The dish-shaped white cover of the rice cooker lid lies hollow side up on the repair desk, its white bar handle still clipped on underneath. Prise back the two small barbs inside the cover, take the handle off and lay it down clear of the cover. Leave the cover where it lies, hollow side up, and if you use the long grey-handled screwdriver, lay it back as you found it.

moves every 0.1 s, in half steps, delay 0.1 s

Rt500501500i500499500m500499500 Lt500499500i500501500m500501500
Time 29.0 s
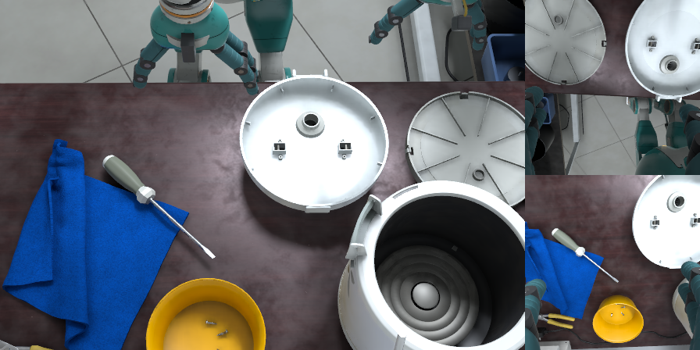C564 R485678378500600500600500501126t500425646i512574647m488574647e422639413 L567689403500600500400500498126t500575645i512426647m488426647e618655452

R481520503496490497500t500509500i500491500m500491500 L500522491500500509500t500491500i500509500m500509500
R451548511491476496500t500512500i500488500m500488500 L498554476499500523500t500488500i500512500m500512500
R427572517485464494500t500511500i500489500m500489500 L497580461499502535500t500489500i500511500m500511500
R416586521483458494500t500508499i500490499m500490499e375540526 L495594455499502539500t500492500i500511500m500511500
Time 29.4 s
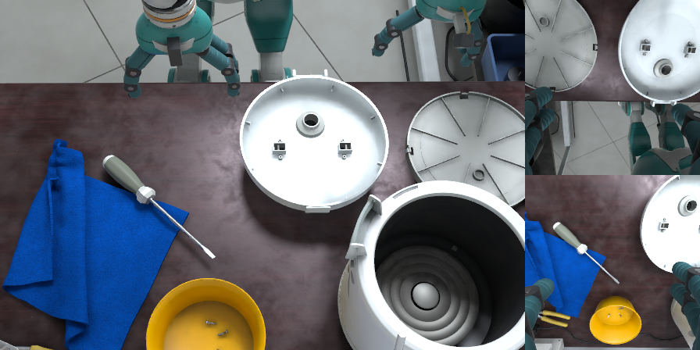C564 R476687379503600494599498517109t500437646i512562647m488562647e407643414 L566700398485599500401485499109t500564646i512438647m488438647e621659454

R412590523484456491500t500506500i500489500m500489500 L499600453499500539500t500493500i500511500m500511500
R409592525484454493500t500506500i500489500m500489500 L500600454499500535500t500494500i500511500m500511500
R410592527483454494500t500506500i500488500m500488500 L501588461498500526500t500494500i500511500m500511500
R414594527483456494500t500507500i500489500m500489500 L501568470499500514500t500494500i500511500m500511500
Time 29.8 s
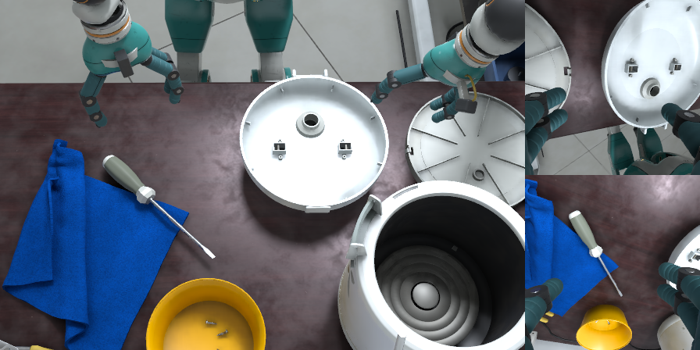C564 R459704384511598484589497545091t500443646i512551647m488551647e387652421 L565719389462593501407462499090t500557646i512449647m488449647e623664455

R422598520484458493500t500508500i500489500m500489500e413552573 L501542481498500508500t500493500i500511500m500511500
R434604509487464493500t500508500i500489500m500489500e432542567 L501518493t500492500i500511500m500511500
R453600498491474496500t500509500i500495500m500495500 Lt500491500i500512500m500512500
R473584492495486498500t500509500i500495500m500495500 Lt500491500i500512500m500512500
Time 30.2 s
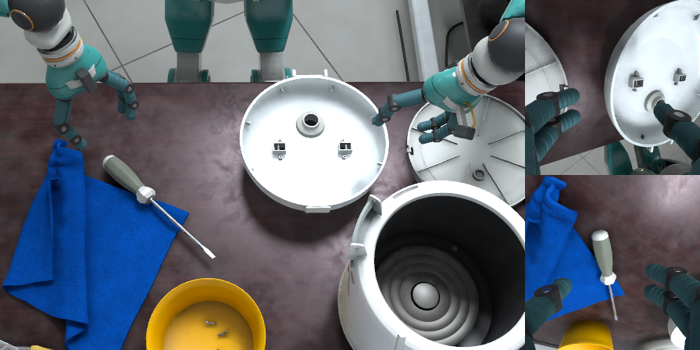C564 R444726387522595478573499569068t500452646i512538647m488538647e368663436 L565726386457590500410457499069t500548646i512462647m488462647e623666453

R488554491497494499500t500509500 Lt500491500i500505500m500505500
R497522495t500500499i500498500m500498500 Lt500490500i500505500m500505500
Rt500503499i500495499m500495499 Lt500489500
Rt500504500i500499500m500499500 Lt500498499i500504499m500504499
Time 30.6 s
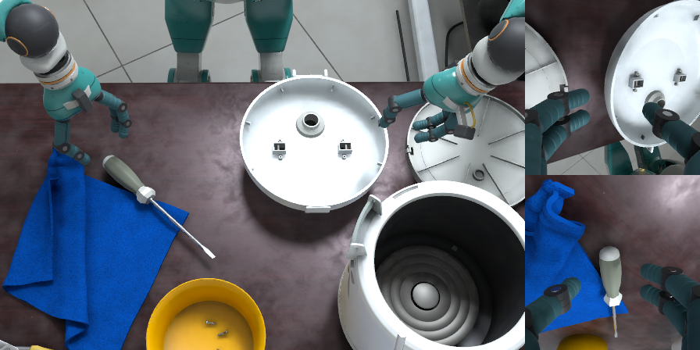C564 R441736385524594477569500572058t500459645i512534647m488534647e365668438 L565726386458591499409458499047t500535646i512471647m488471647e623666454

R500500500t500505500i500497500m500497500 Lt500498500i500501500m500501500
R509518491i500501500m500501500 Lt500497499i500501499m500501499
R520546475t500505499i500496499m500496499 Lt500491499i500504499m500504499
R525560470t500502500i500501500m500501500 Lt500496500i500499500m500499500
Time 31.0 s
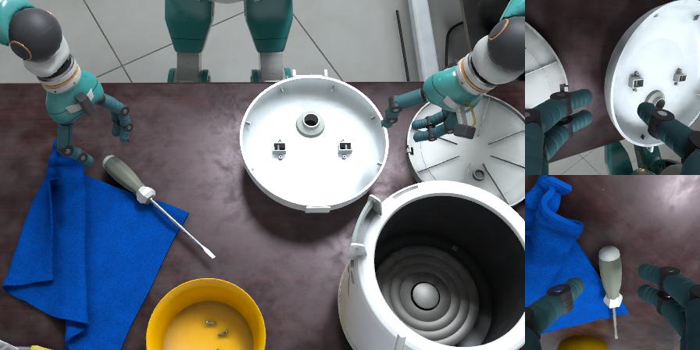C564 R444740383524595478569500572050t500465645i512532646m488532646e367669434 L565726386458591499409458499040t500530645i512474646m488474646e623666454

R520554475 Lt500498500i500501500m500501500
R515540485 Li500498501m500498501
R509530491i500501500m500501500
R504518495
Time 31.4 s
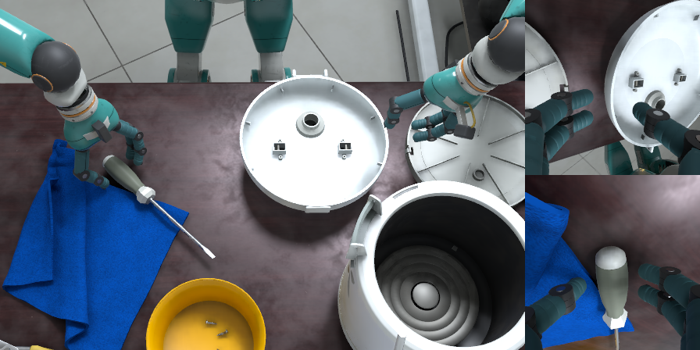C564 R447749379524595478569500572050t500466645i512533647m488533647e370673428 L565726386458591499409458499038t500528645i512473647m488473647e623666454

hold
hold
Rt500505500i500496501m500495500
hold
Rt500505500m500495500
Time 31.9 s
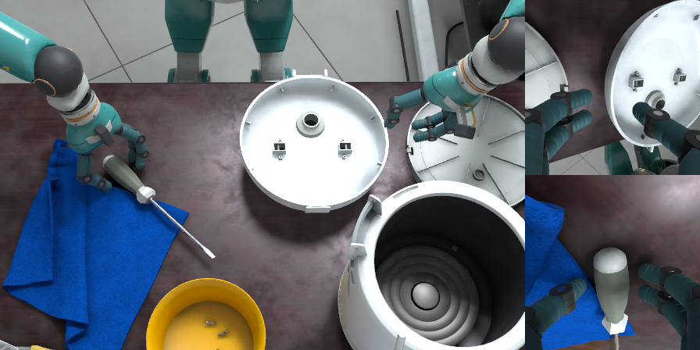C564 R447750379524595478569499572049t500467645i512533646m488532647e371674427 L565726386458591499409458499039t500528645i512472647m488472647e623666454

R499504498t500505500i500495500m500495500
Rt500505500i500495500m500495500 L499500498
Rt500505500i500495500m500495500
Rt500505500i500495500m500495500
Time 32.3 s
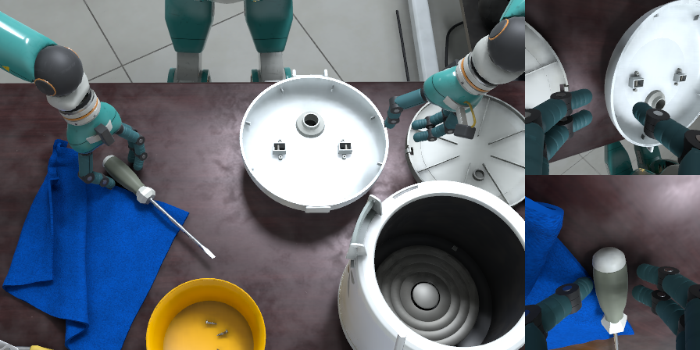C564 R447750379524595478569499572039t500473645i512531647m488526647e371674427 L565726386458591499409458499039t500528645i512472647m488472647e623666454

Rt500505500i500495500m500495500
Rt500505500i500495500m500495500
Rt500501500i500499500m500499500
Rt500515494i500488497m500488496
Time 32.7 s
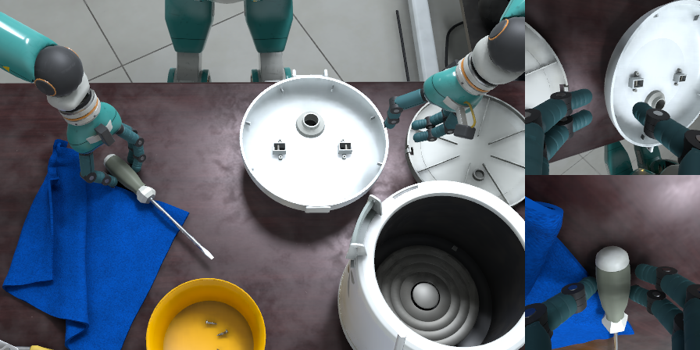C564 R448750379524594478569499572032t500477646i512529647m488522647e371674427 L565726386458591499409458499039t500528645i512472647m488472647e623666453

Rt500527488i500478494m500478492
R497500499t500533482i500473491m500472488
R497482504m500471488
R498460508t500529485i500480493m500473489e496474514
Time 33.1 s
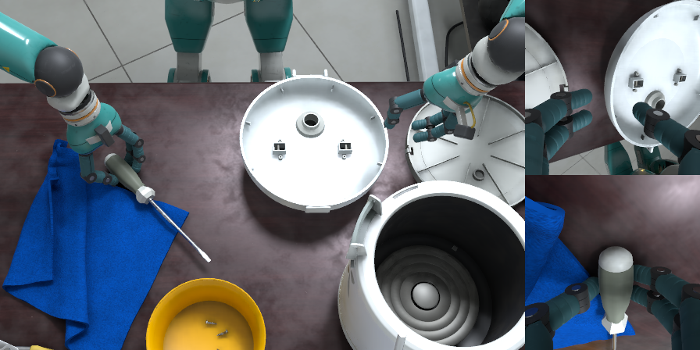C564 R447750379524595478570499572024t500481644i512523645m488522647e371674428 L565726386458591499409458499039t500528645i512472647m488472647e623666453

R499434514t500523490i500484496m500478492 Le497494499
R500422516t500522490i500485495
R499448510t500525488i500482495m500476491
Rt500528485i500480493m500473489
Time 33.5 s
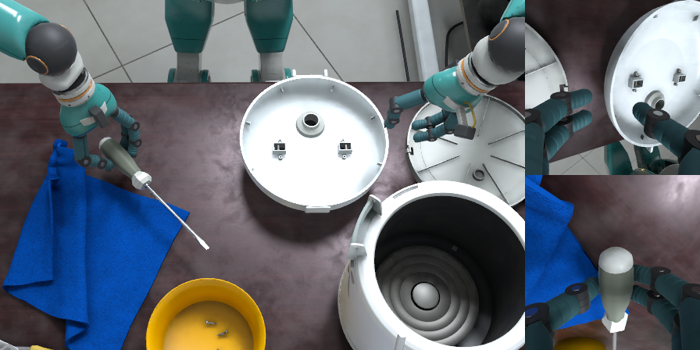C564 R447736381524594477570500572025t500481644i512523645m488522647e369667432 L565726386457591499409457499039t500528645i512472647m488472647e623665454

R500500500t500531483i500477492m500471488
hold
R500496500496496502500 L498506501
R498486496489484513500 L491530505500498500500
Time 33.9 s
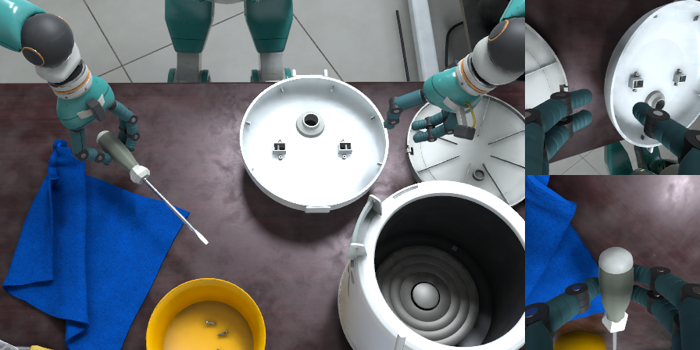C564 R447736382524595478570500572024t500482644i512523645m488522647e369667432 L565726386458591499409458499039t500528645i512472647m488472647e623665454

R498472492480470522500 L486554508
R501462490475460530500 L485556506500498500500
R503458489473458533500 L486544503500498500500
R507454487473456533500 L488532502500498500500
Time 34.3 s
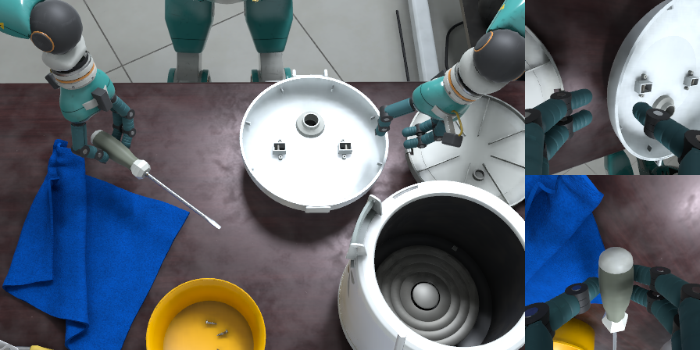C564 R446730380513594468548523585024t500482644i512523645m488522647e372664430 L562736387458591499409458498039t500528645i512472647m488472647e623667452

R509450484472456532500 L491522500t500495500i500506500m500506500
R514448483472456532500 L496512500
R518446483473456533500 Li500506500m500506500
R525446484473456533500 Lt500496501i500506500m500506500
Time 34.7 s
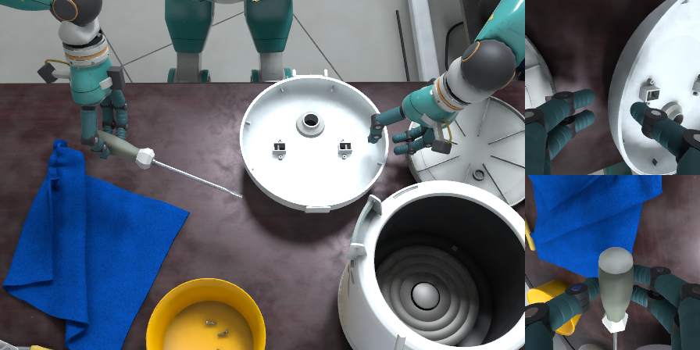C564 R448719376504587451511548587024t500482644i512523645m488522647e376660427 L561740387458591499409458498030t500524645i512477647m488477647e622668451

R530446484472456532500 Lt500496501i500506500m500506500
R533446486472456532500e526472490 Lt500495500i500506500m500506500
R539446488470456533500 Lt500494500i500506500m500506500
R544448489471456534500 Lt500494500i500506500m500506500
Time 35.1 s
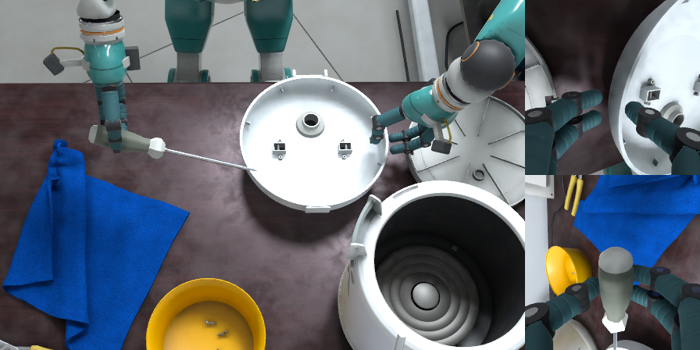C564 R455706372503576435469563571024t500482644i512523645m488522647e381655425 L561740387458591499409458498019t500519646i512484647m488484647e622667451

R551450493473456533500 Lt500494500i500506500m500506500
R555450497472456532500 Lt500494500i500506500m500506500
R559452499472456532500 Lt500494500i500506500m500506500
R562456505472456532500 Lt500494499i500506499m500506499
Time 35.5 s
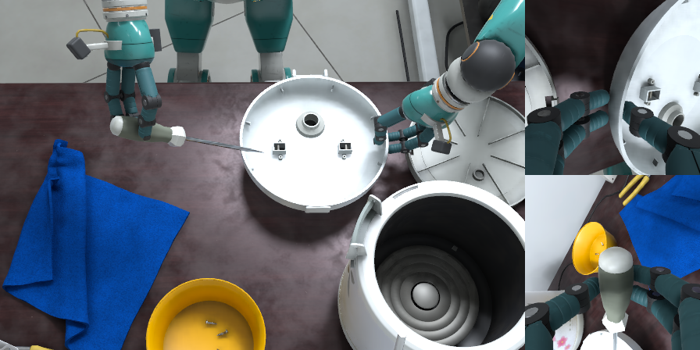C564 R466695370509561422434562541024t500482644i512523645m488522647e388650421 L561740387458591499409458498005t500512646i512490647m488490647e622667451

R567460509472456532500e535474492 Lt500497498i500503498m500503498
R571464513472456532500 Lt500493496i500506497m500506497
R574466518473456533500 Lt500488494i500509495m500509495
R574472523473456533500 Lm500509496
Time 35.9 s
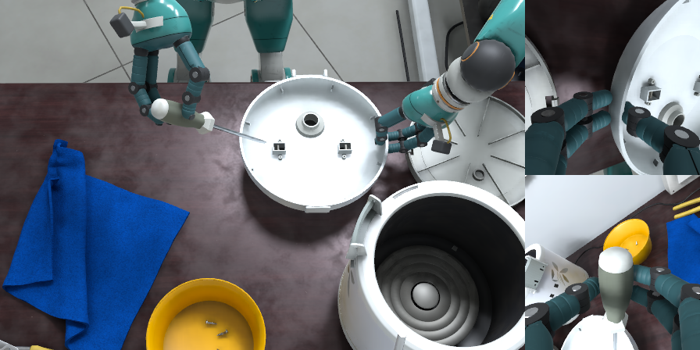C564 R480687372521549416414550508024t500482644i512523645m488522647e394646420 L561740387458591499409458498002t500511646i512492647m488492647e622667451

R577476528472456532500
R579482532472456532500 Li500508497
R579486536472456532500
R574498539473458531500
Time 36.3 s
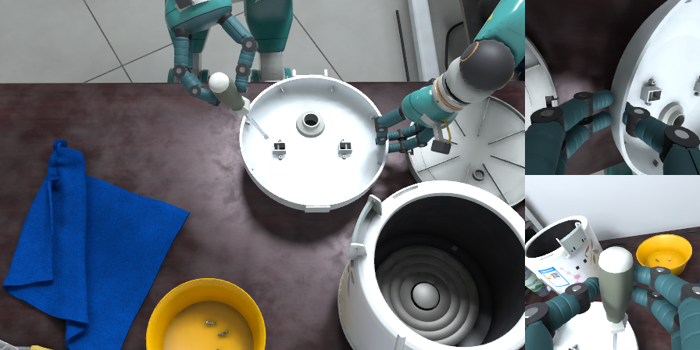C564 R497682378538539416408525470024t500482644i512523645m488522647e403642417 L561740387458591499409458498001t500510645i512493646m488492646e622667451

R565508539478462526500
R551516531484472520500
R535520522487480514500
R517514511492490507500
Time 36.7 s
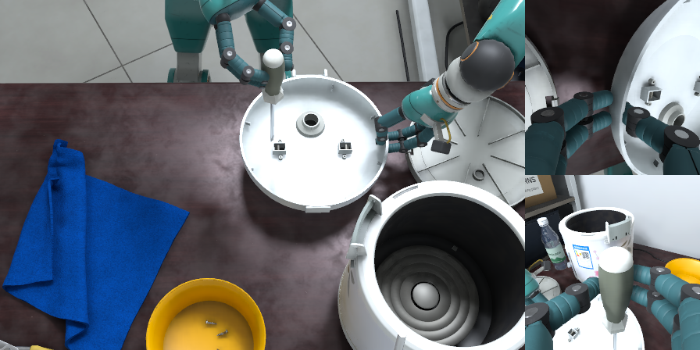C564 R512684386553534422418498443024t500482644i512523645m488522647e413640415 L561740387458591499409458498001t500510645i512492646m488492646e622667451

R505506504499496503500
hold
hold
R505504502
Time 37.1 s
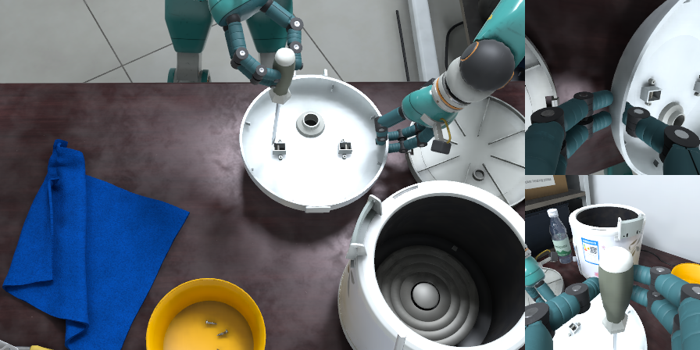C564 R514685387555534424420495440024t500482644i512523645m488522647e413640414 L561740387458591499409458498001t500510645i512492646m488492646e622667451

R510510506
R509512504
R504512503
R500510500
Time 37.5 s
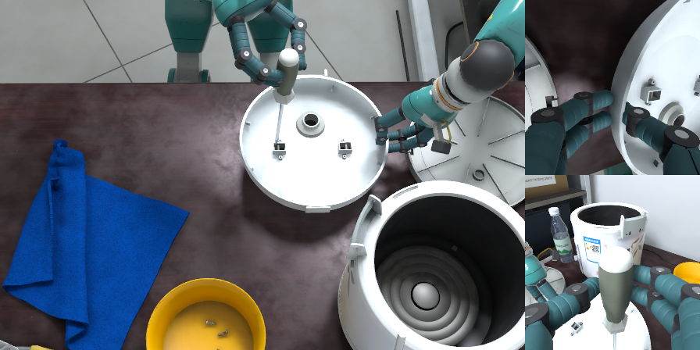C564 R515687388555534424420495440024t500482644i512523645m488522647e416641413 L561740387458591499409458498001t500510645i512492646m488492646e622667451

R498508501
R496506500
R496504500
R493502499
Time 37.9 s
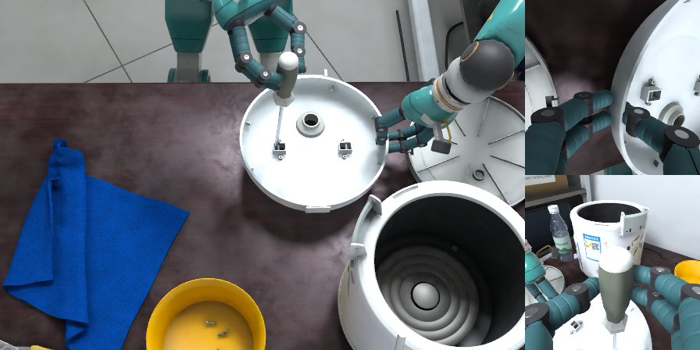C564 R515689388555534424420495440024t500482644i512523645m488522647e416642413 L561740387458591499409458498001t500510645i512492646m488492646e622667451

hold
R497506499
R500510500
R501514502
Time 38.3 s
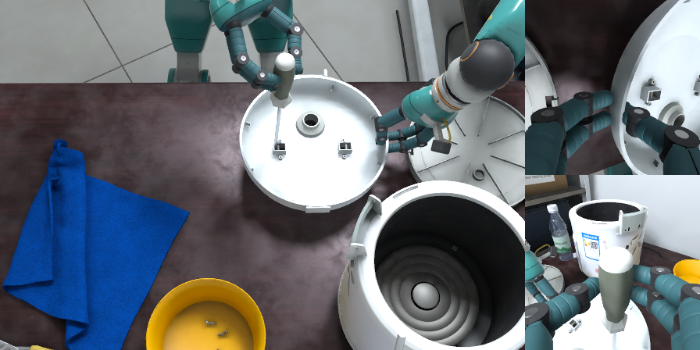C564 R514690388555534424420495440024t500482644i512523645m488522647e415643412 L561740387458591499409458498001t500510645i512492646m488492646e622667451

R501516502
R501520502
R500524500
R498528501
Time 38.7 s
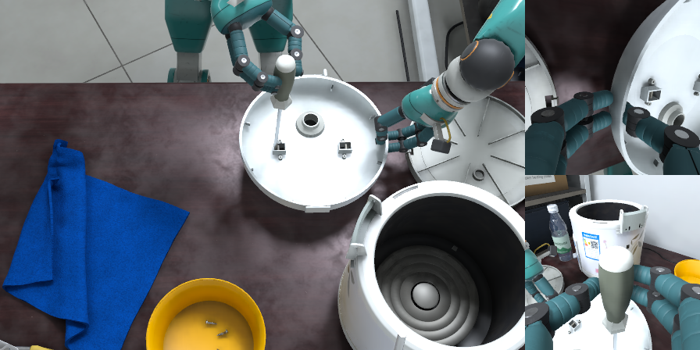C564 R515690388555532423420495440024t500482644i512523645m488522647e416644411 L561740388458591499409458498001t500510645i512493646m488492646e622667451

R498532501
hold
hold
R511516499503490510500
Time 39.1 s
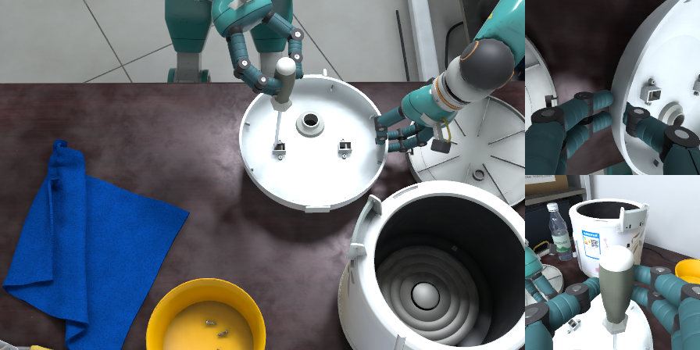C564 R515692388555532423420495440024t500482644i512523645m488522647e417645410 L561740388458591499409458498000t500510645i512493646m488493646e622667451

R524510498504478516500
R531504499505472518500e489476517
R530498500505472518500e502454533
R519490501e505452534
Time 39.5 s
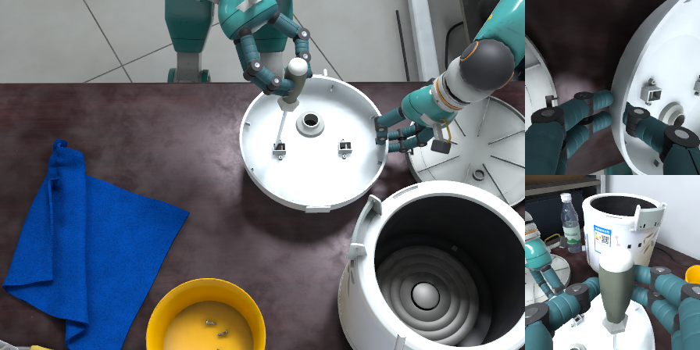C564 R520692388563540433431488429024t500482644i512523645m488522647e416639415 L561740388458591499409458498000t500510645i512493646m488493646e622667451

R507480501e503464526
R501474502500498500500e497470524
R500468500e497470527
R499468498e499468530
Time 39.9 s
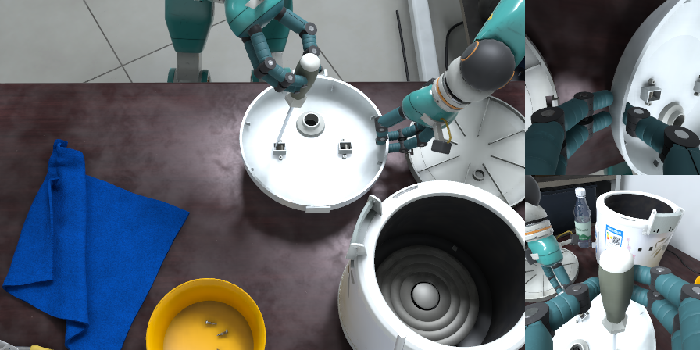C564 R522688389565542437435487425024t500482644i512523645m488522647e416632420 L561740387458591499409458498000t500510645i512493646m488492646e622667451

R504468498e505468529
R519474501498506496500e528476517
R537482505499514494500e554486502
R556490506497522490500e579506482
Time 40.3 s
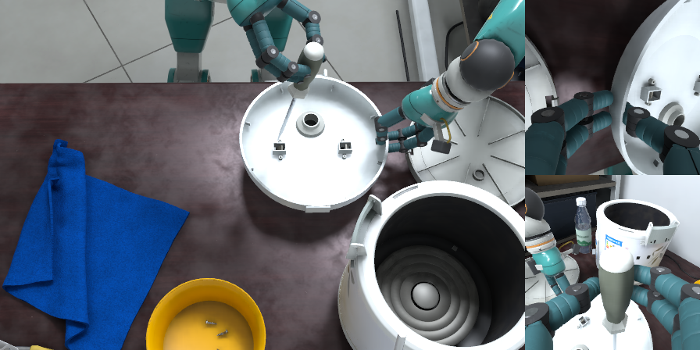C564 R524682388564541434433488427024t500482644i512523645m488522647e421627424 L561740387458591499409458498000t500510645i512493646m488493646e622667451

R567496506496526489500e598526467
R570504507498526488500e603532468
R566506507498524488500e602524487
R554510507496518489500
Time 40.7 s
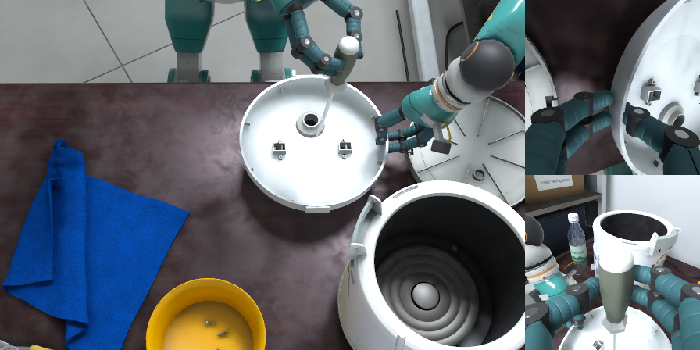C564 R538682389553535423420493441024t500482644i512523645m488522647e443632419 L561740387458591499409458498000t500510645i512493646m488492646e622667451

R540514506498514492500e563524495
R520510503e534522491
R504504500499502498500e509508495
hold
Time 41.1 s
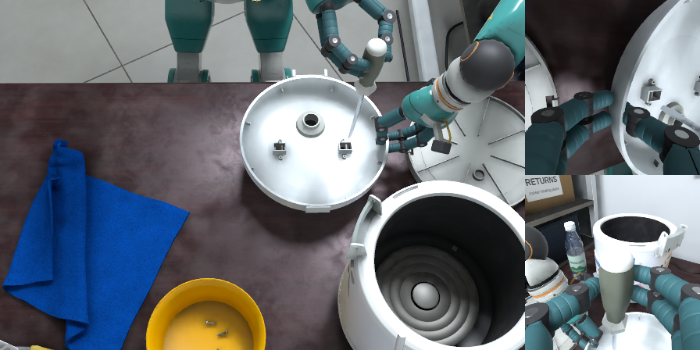C564 R545684390548532418414496448024t500482644i512523645m488522647e451635418 L561740387458591499409458498000t500510645i512493646m488493646e622667451

hold
R500510496
R499520489
R498520492
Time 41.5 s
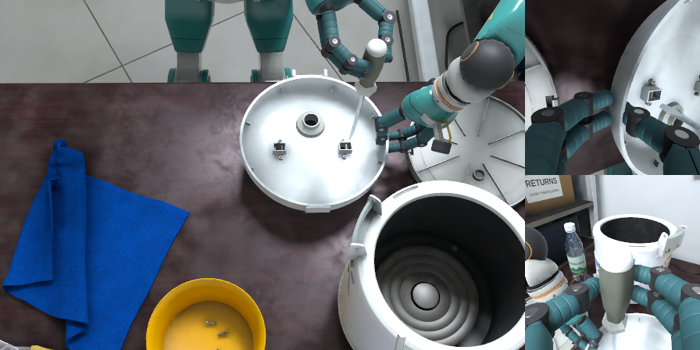C564 R545685389548531418414496448024t500482644i512523645m488522647e452636417 L561740387458591499409458498000t500510645i512493646m488492646e622667451

R499514498
R501510502 L500498500
R501508502
R503504501
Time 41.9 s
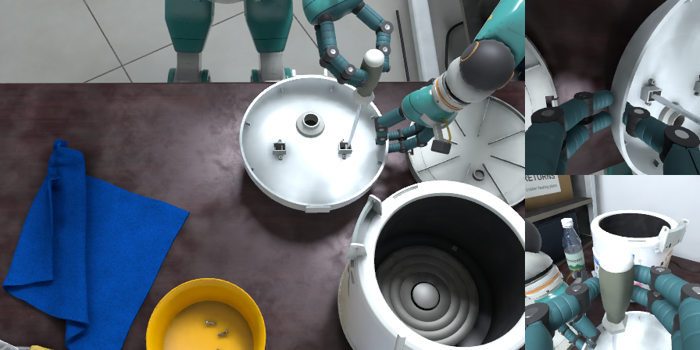C564 R545688389548531418415496448024t500482644i512523645m488522647e452638416 L561740387458591499409458498000t500510645i512493646m488492646e622667451

R504504500
R504502500
R504502500
R503506501
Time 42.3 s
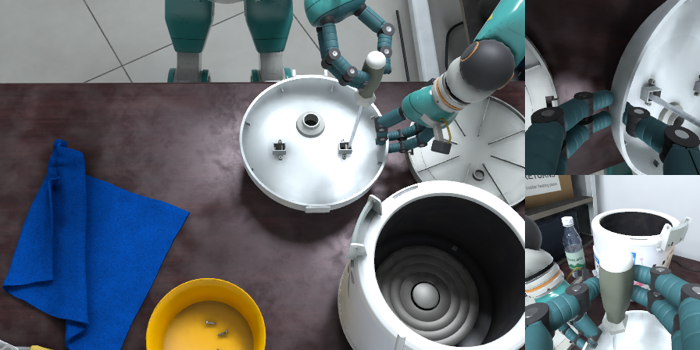C564 R546689389548531418415496448024t500482644i512523645m488522647e454638416 L561740387458591499409458498000t500510645i512493646m488492646e622667450

R500510500
R498514501
R498518501
R498522501
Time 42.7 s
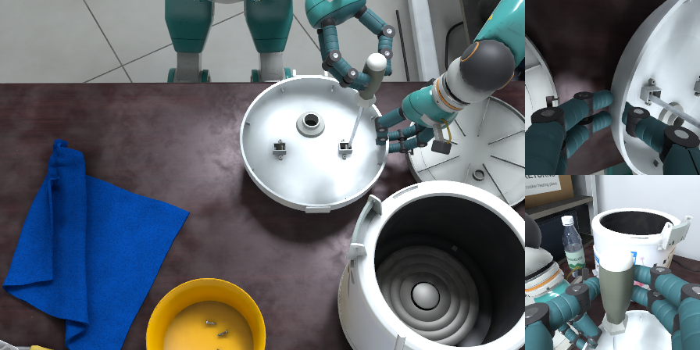C564 R546690389548530418414496448024t500482644i512523646m488522647e454639416 L561740387458591499409458498001t500510645i512492646m488492646e622667450

R498526501
R498530501
R498534501
R500526500
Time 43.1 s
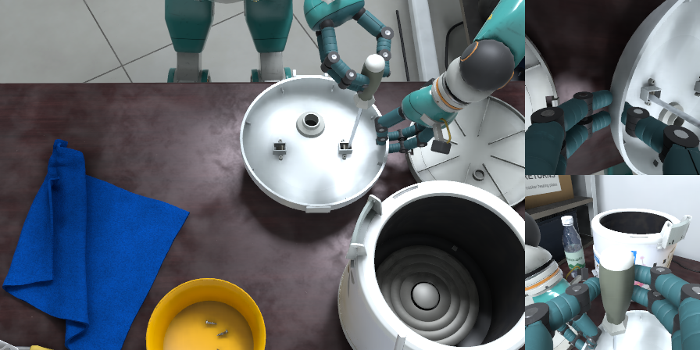C564 R546691389548529417414496448024t500483644i512524646m488523647e455640415 L561741387458591499409458498001t500509645i512492647m488491647e622667450

hold
hold
R487516501503488496500
R470510499503476489500
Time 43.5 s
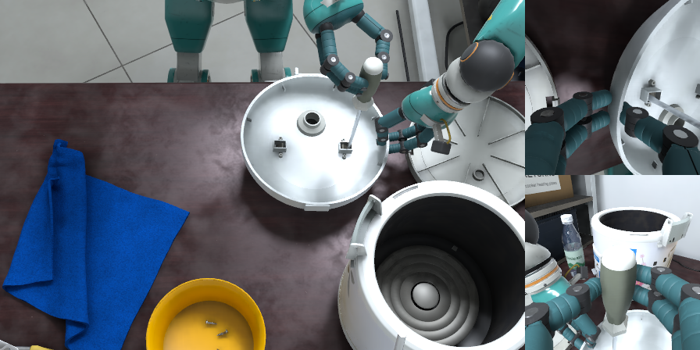C564 R545692389550529418415496447024t500483643i512524646m488523647e452641414 L561741387458591499409458498001t500509645i512491647m488491647e622667450

R460506497503472485500
R465500499501474486500
R479492500500484491500
R491482500
